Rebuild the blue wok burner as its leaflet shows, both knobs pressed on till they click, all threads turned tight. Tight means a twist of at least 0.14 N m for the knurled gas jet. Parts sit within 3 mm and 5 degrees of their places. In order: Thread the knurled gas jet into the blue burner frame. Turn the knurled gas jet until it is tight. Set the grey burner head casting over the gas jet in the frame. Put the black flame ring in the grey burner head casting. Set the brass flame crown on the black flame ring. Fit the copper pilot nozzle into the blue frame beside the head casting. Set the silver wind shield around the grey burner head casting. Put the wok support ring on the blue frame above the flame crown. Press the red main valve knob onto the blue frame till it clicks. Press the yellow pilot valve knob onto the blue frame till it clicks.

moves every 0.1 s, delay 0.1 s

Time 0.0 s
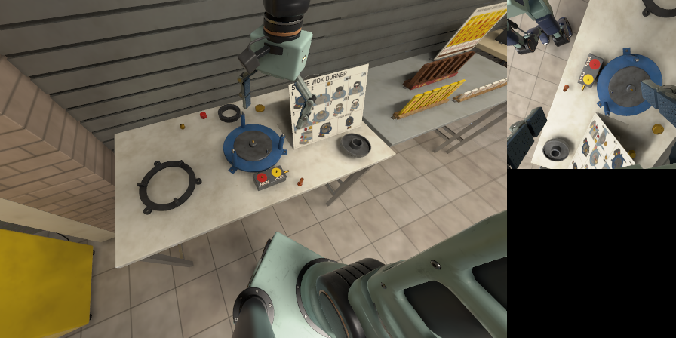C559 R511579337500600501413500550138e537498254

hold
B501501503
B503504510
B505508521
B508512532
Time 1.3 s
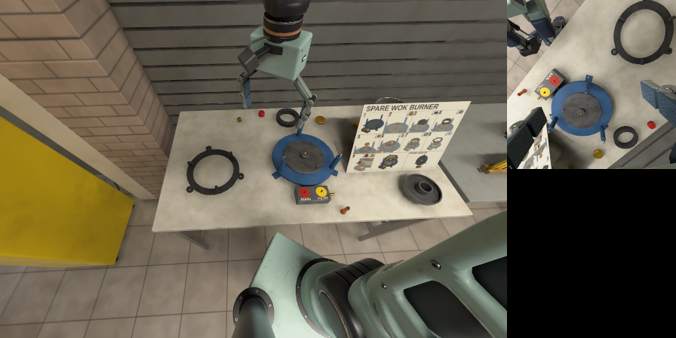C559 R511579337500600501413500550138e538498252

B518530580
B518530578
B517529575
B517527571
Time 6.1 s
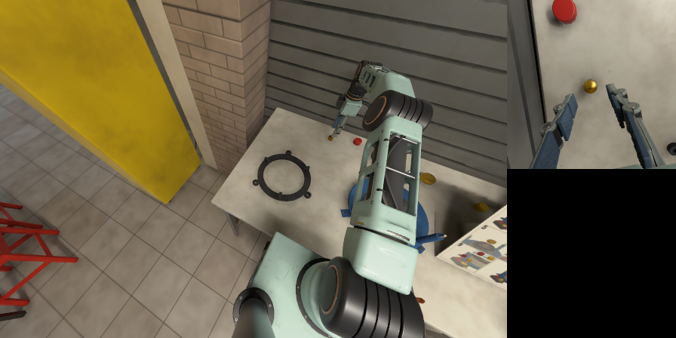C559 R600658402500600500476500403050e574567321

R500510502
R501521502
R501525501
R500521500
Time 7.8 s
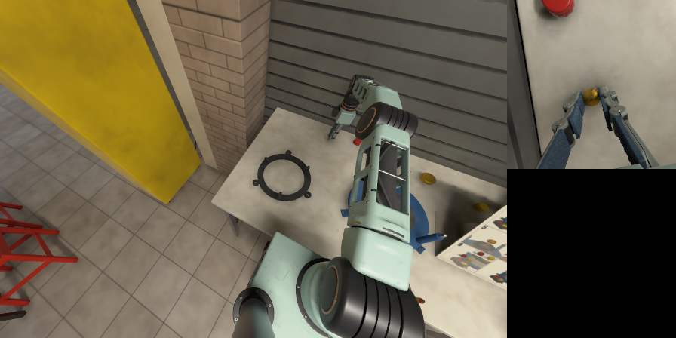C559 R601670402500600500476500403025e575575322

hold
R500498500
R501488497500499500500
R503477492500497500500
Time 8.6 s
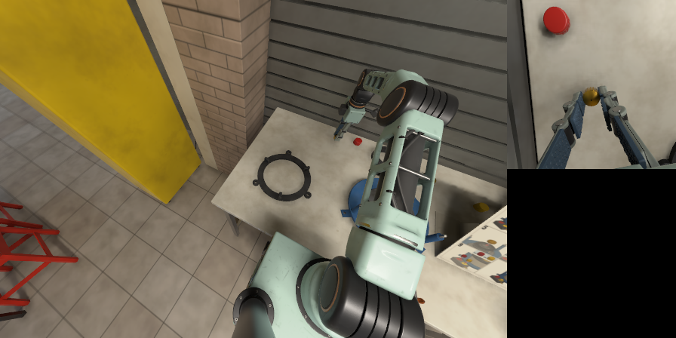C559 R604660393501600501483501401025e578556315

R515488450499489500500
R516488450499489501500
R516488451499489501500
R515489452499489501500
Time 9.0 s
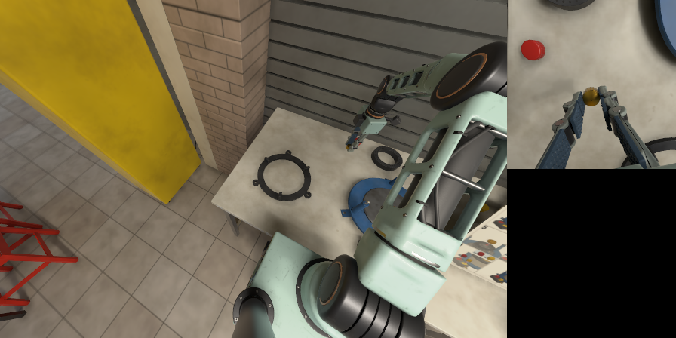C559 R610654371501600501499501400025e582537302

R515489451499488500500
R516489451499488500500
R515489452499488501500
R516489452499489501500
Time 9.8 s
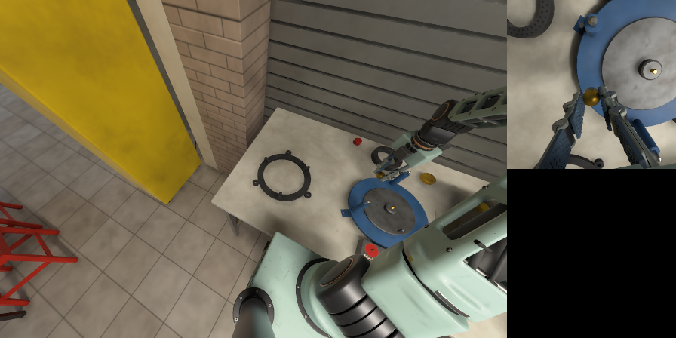C559 R624644329501600501533501406025e587517273

R516500452499491501500
R514507457499491501500
R510516468500493500500
R505520483500495500500
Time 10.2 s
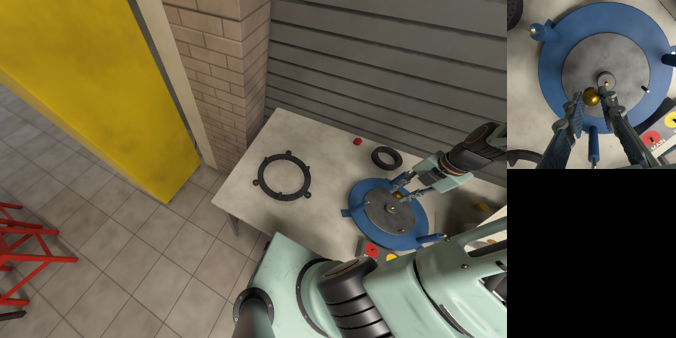C559 R630644308500600500547500412025e589513261

R502514494
hold
hold
hold
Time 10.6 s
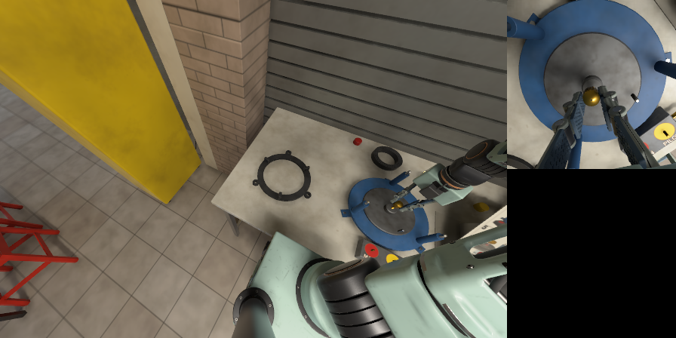C559 R632650303500600500551501414025e592515260

R501506499500500499500
R502512498
R501513499
R500509500e507505501
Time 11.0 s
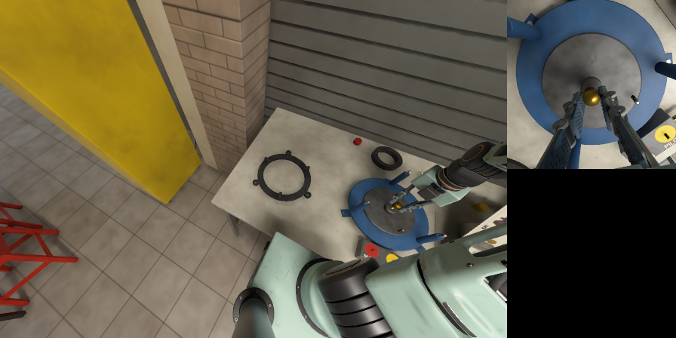C559 R632652303501600500551500414025e593516261

R500507500e507505499
R500507500e507505499
Re504503499
R501503500
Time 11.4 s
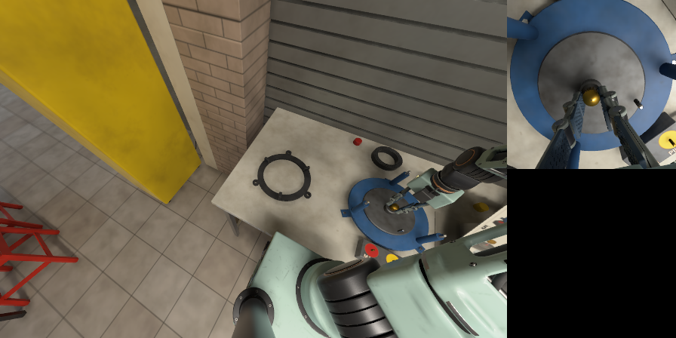C559 R632656303501600500551500414025e596518261

hold
hold
R501503500500522500500
R501503500500545500500
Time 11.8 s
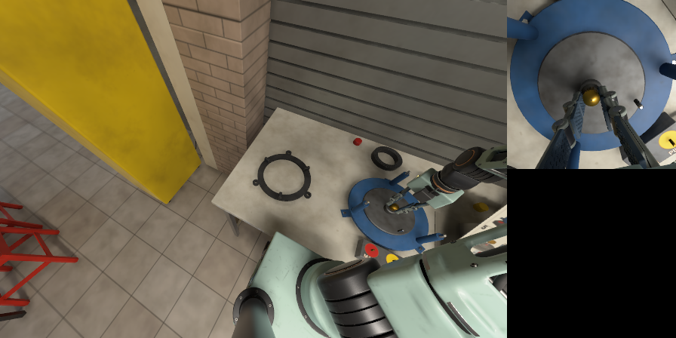C559 R632656303501600500548500412025e597518261

R501503500500554500500
R501503499499554500500
R501503499499554500500
R501503499499554499500
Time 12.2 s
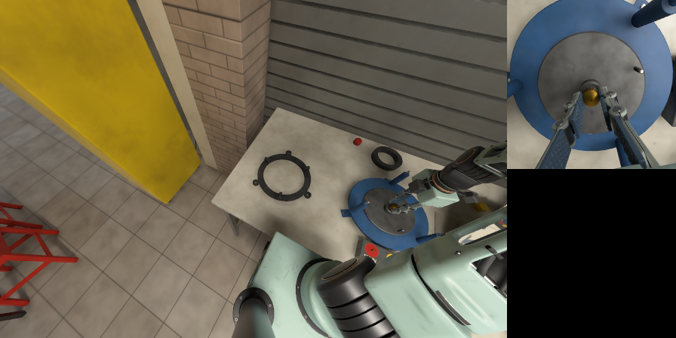C559 R632656303500600500472500404025e593517266

R501503498499555499500
R501503498500555500500
R501503498500554500500
R501503498499554500500
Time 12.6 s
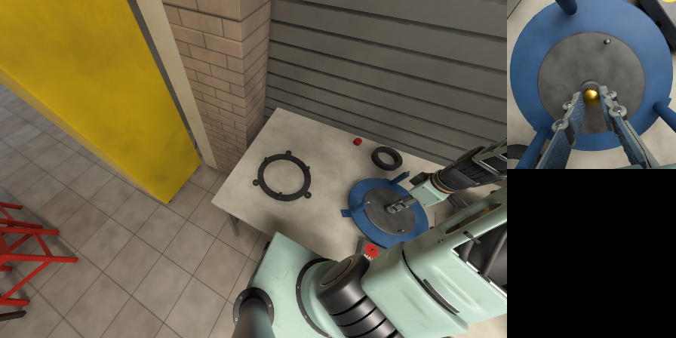C559 R632656303501600501411501455025e588517272

R501503498499555500500
R501503497499554499500
R501502497499554500500
R501502497499555500500e487505520
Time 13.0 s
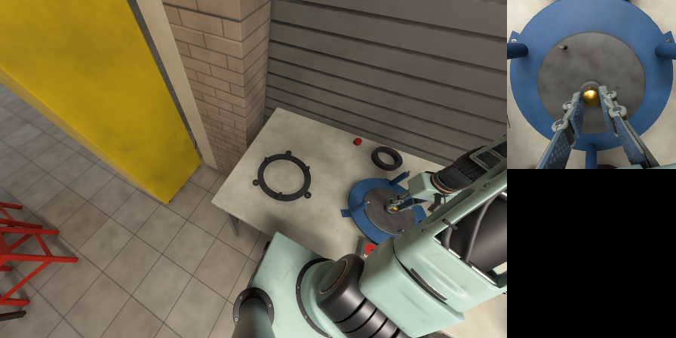C559 R632656304501600501406500534025e584517278

R501502497499555499500
R501502497499554500500
R501502497499554500500
R501502497499554499500
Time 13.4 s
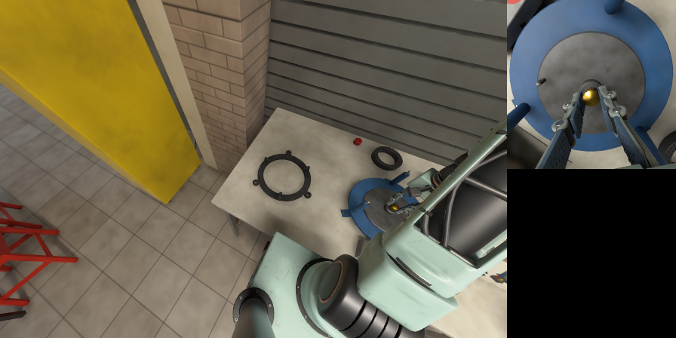C559 R632656303500600501459500591025e579519286

R501502497499556499500
R501502497499555499500
R501502497499553499500
R501502497499555499500
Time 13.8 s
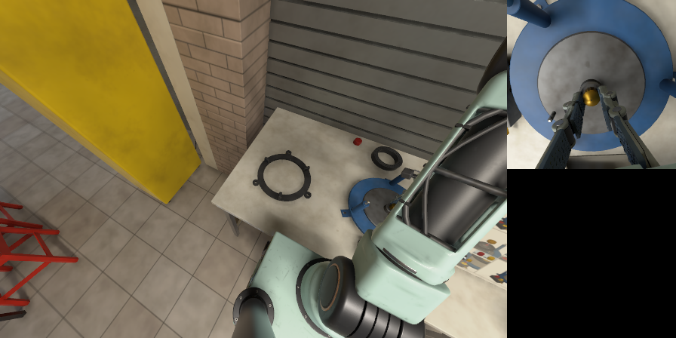C559 R632656303501600501539499592025e574522292

R501502498499554499500
R501501498500555499500e486514520
R502501498500554499500
R502501498499554499500
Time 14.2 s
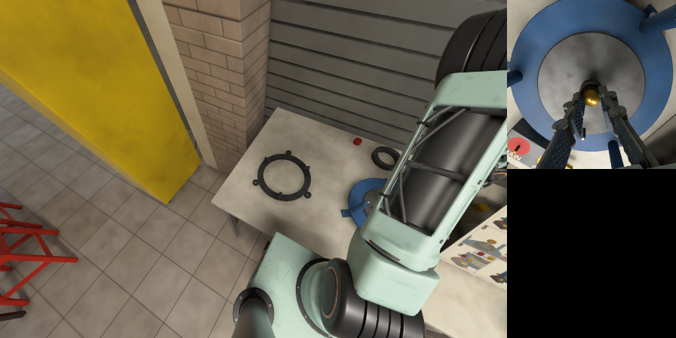C559 R632656303500600501594500535025e568526300

R502501498499554499500
R502501498499554499500
R502501498499555499500
R503501498499554499500
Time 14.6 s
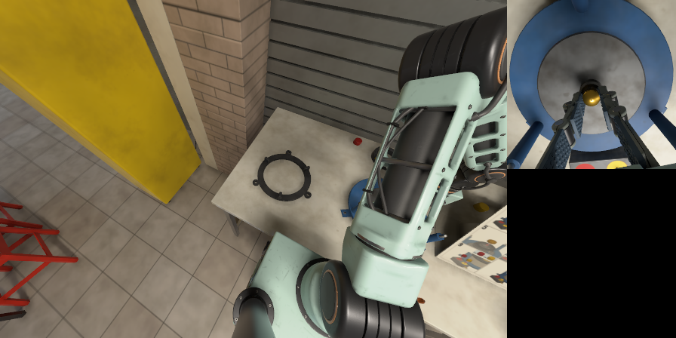C559 R632656303500600501590500457025e564531307

R503501498499555499500
R503501497499555498500e488519516
R503501497499555498500
R503500497499552499500
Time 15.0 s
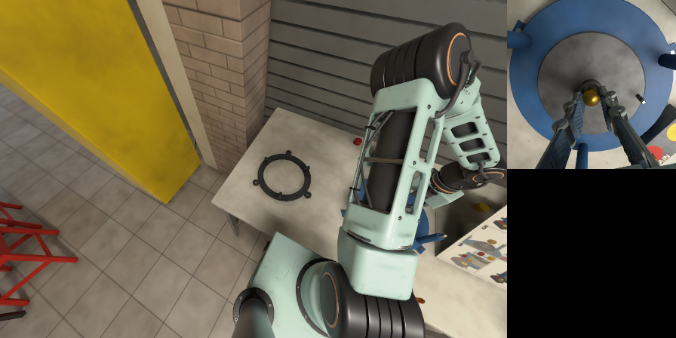C559 R632656304500600501531501405025e560538313

R503500497499533499500
hold
hold
hold
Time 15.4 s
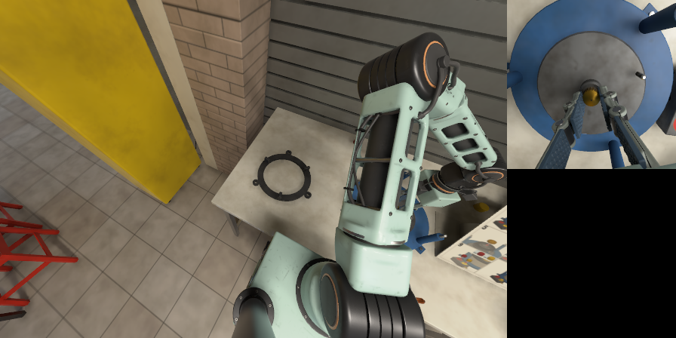C559 R632656304500600501493501400025e558542315

R503500497499501499512
hold
hold
hold
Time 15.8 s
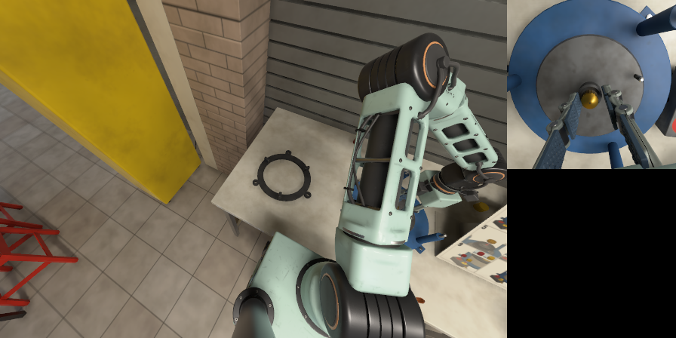C559 R632656303500600500492500400037e557542316

R500500501500488499500
R500500500500467500500e503493495
R500500500499453501500
R500500500499450500500
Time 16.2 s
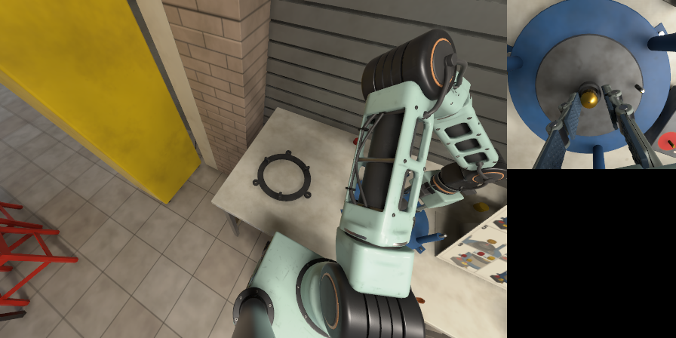C559 R632656303501600500525500403037e558540315

R500500500500450500500
R500500500500449501500
R500500500499449501500
R500500500500449500500e508488488
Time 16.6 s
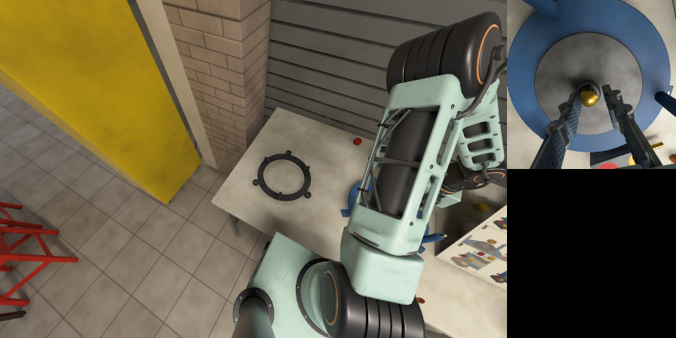C559 R632656303501600500585499447037e562534309

R500500500500449500500
R500500500500449501500
R500500501500449501500
R500500500500449500500
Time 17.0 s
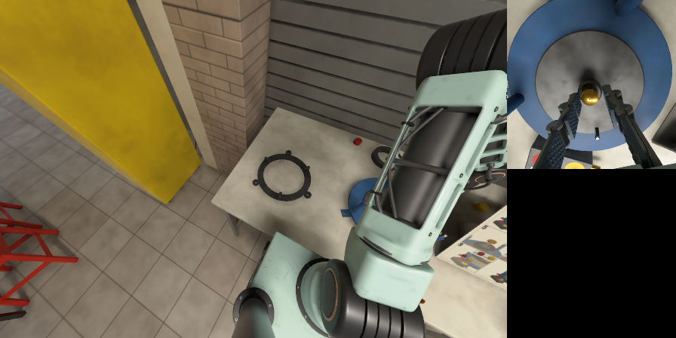C559 R632656303501600500597499522037e566528303

R499500500499449500500
R500499500499450501500
R500499500500450501500
R500500500500449501500
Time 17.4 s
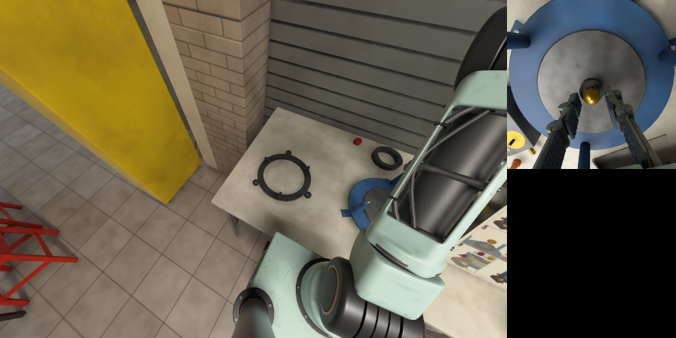C559 R632656303501600500554500584037e571524296

R500500500500449500500
R500500501500450501500e509494488
R500500499500449501500
R500500500500449501500
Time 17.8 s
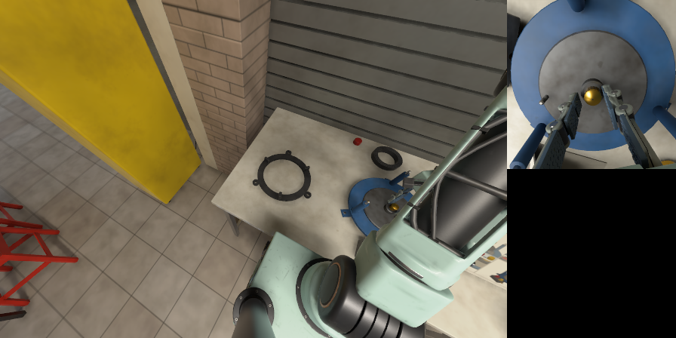C559 R632656303501600500479500598037e576520290

R500500500500449500500
R500500500500449500500
R499500500500449501500
R500500500500450501500
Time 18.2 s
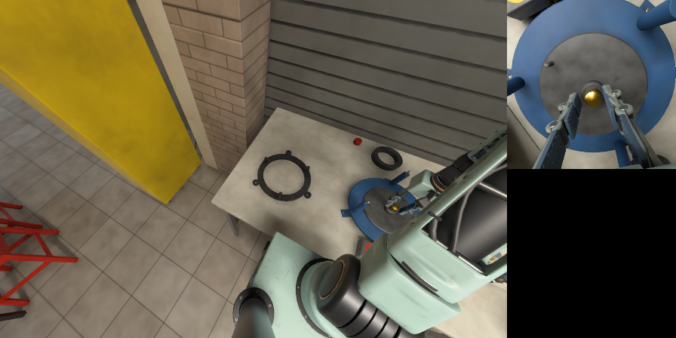C559 R632656303501600500416501554037e581518283

R500500500500450500500
R499500501500450500500
R499500500500449500500
R500500500500450500500e508499488
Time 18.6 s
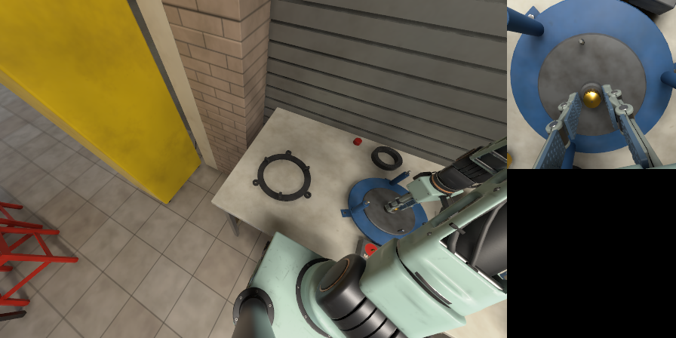C559 R632656303501600500402501480037e585517276

R500500500500450501500
R500500501500450501500
R500500500500450500500
R500500500500448500500
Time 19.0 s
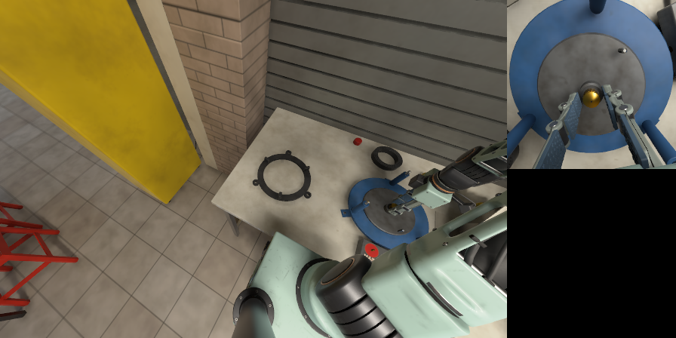C559 R632656303501600500443500418037e589517271

R500499500500449500500
R500500500500450501500
R499500500500450501500e509502488
R500500501501449500500
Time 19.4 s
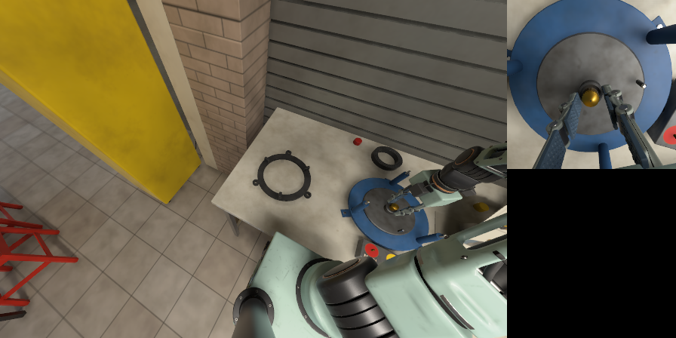C559 R632656303501600499517499402037e594518264

R499500500500460500500
R500500500500482500500e506502491
R500500501
hold
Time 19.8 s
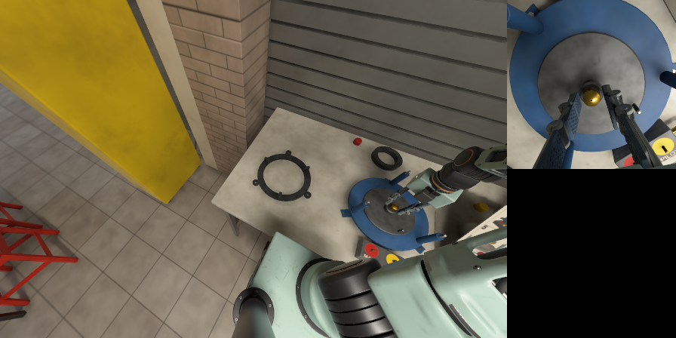C559 R632656303501600500560499420037e597519259

hold
R500500500500500500463
hold
hold
hold
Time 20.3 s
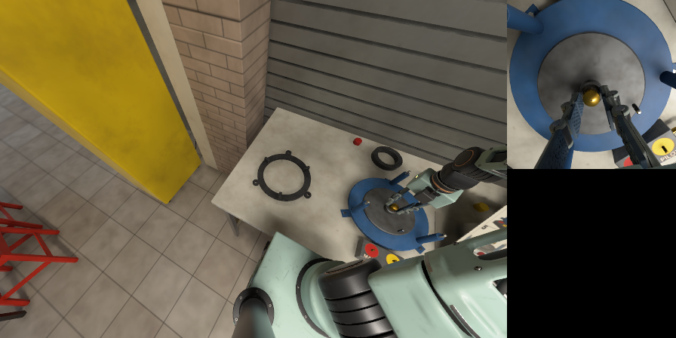C559 R632656303501600500559499420026e597519259

hold
hold
hold
hold
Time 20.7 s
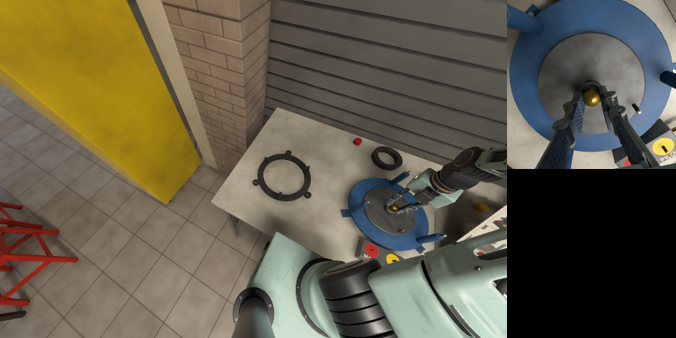C559 R632656303501600500559499420025e597519259

R500500500500512500500
R500500499500532500500
R500500499500546500500
R500500499500550500500
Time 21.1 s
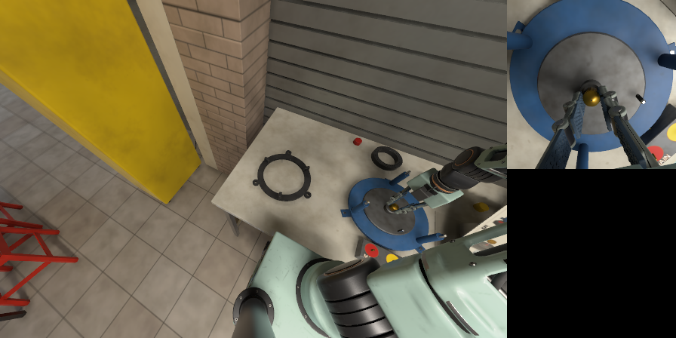C559 R632656303501600500532500405024e596518261

R500500499500552500500
R500500499500552500500
R500500499500550500500
R501500499500551500500
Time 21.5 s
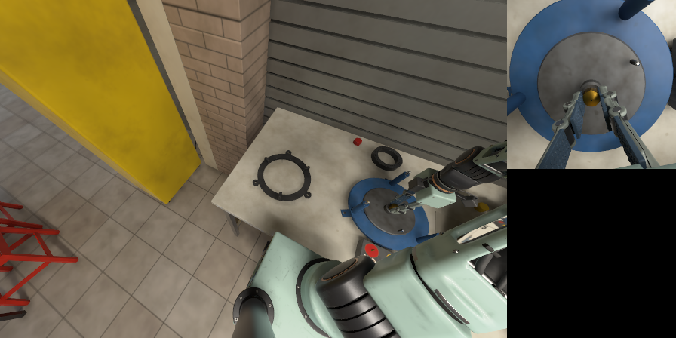C559 R632656303501600500456500410024e592517267

R501500499500552499500
R501500498499551499500
R501500498499550499500
R501500498500551499500e487501517
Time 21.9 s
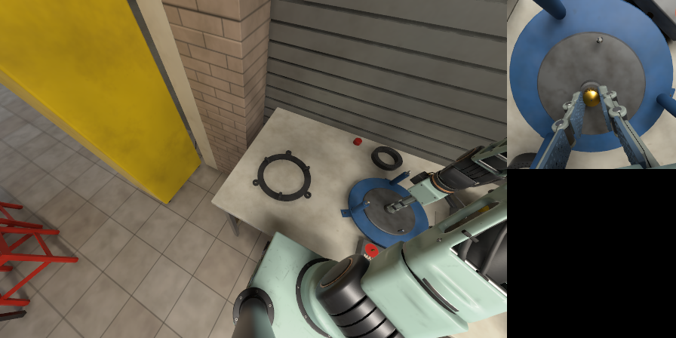C559 R632656303500600500405500468024e588517273

R501500498500550499500
R501500498499550499500
R501500498499552499500
R501500498499551499500
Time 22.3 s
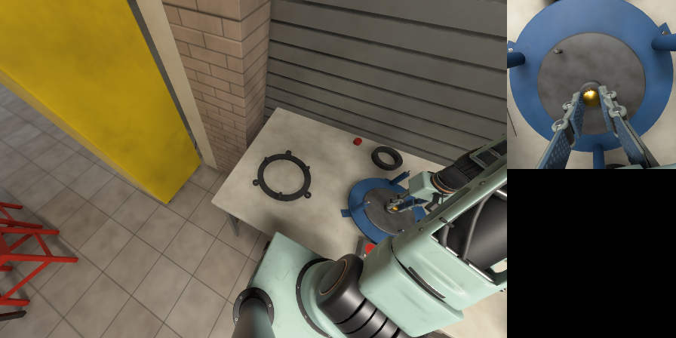C559 R632656303500600500410500543024e583518279

R501500498499551499500
R501499498499551499500
R501499498499551499500
R501499497499552499500
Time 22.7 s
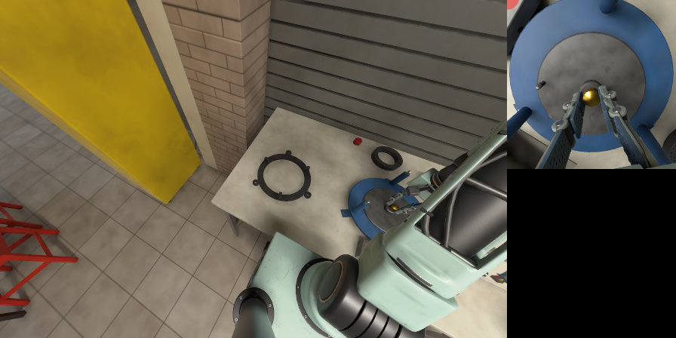C559 R632656303500600501466499594024e579519285

R501499497499551499500
R501499497499551499500
R502499497499551499500
R502499497499551499500
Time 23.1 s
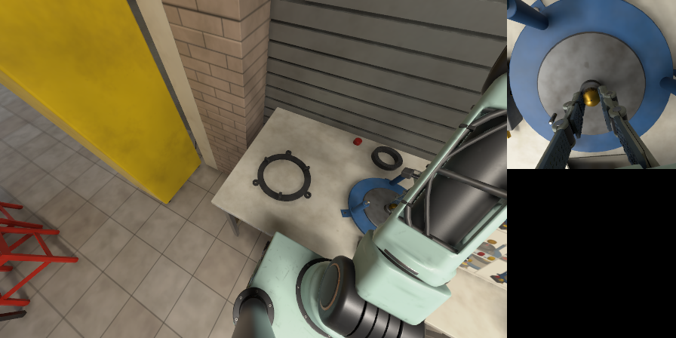C559 R632656303500600501542499591024e574521292

R502499497499551499500e485511520
R502499497499551499500
R502499497499551499500
R502499497499551499500
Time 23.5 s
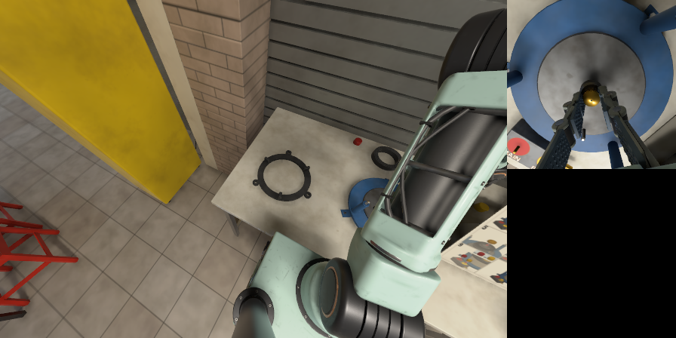C559 R632656303500600501593499536024e569525299

R502498497499552499500
R502498497499552499500
R502498497499552499500
R502498497499551499500
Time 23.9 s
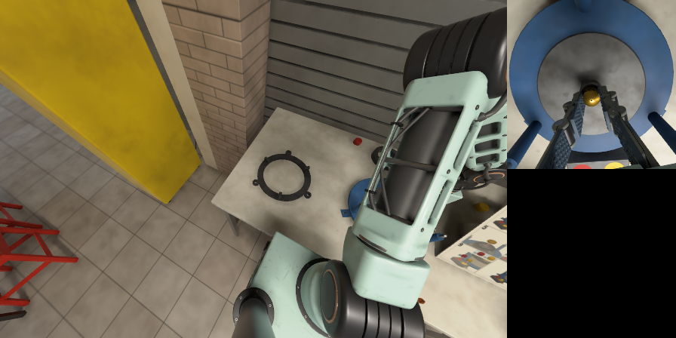C559 R632656303500600501595500468024e564530306

R503498497499551499500
R503498497499552499500e489517515
R503498497499551499500
R503498497499552499500
